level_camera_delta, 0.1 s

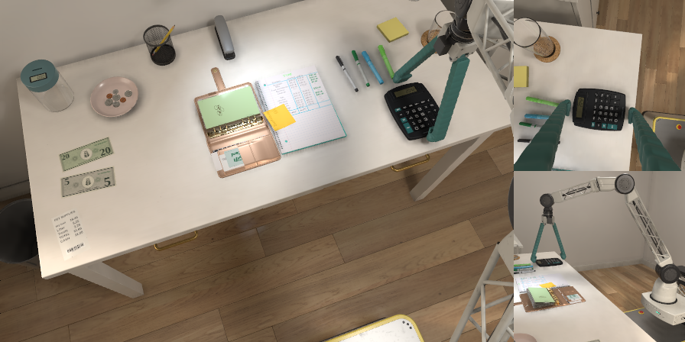R 463 1048 664, 1 100 -1, 32 -1 -95, 190. Camera 1081, -1 92 40, 100 1 0

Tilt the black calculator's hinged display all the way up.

R500511500
